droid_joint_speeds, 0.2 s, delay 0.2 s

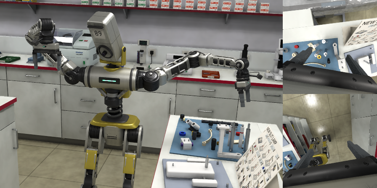R joints -5 132 43 103 -39 106 -140, 301 -269 483, 0 0 -100, 0 -100 0, 110. L joints 59 135 -71 73 -70 79 11, 44 741 311, 9 20 -97, 93 -36 1, 110. Torso joints 416. Base. Camera 1876 441 846, -95 -14 -28, -16 99 4

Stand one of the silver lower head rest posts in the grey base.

[0.00, 0.01, 0.00, 0.00, 0.01, 0.00, 0.00, 0.00, 0.09, -0.08, -0.10, -0.16, -0.01, -0.02, -0.29, 0.00, 0.000, 0.000, 0.000, 0.00]
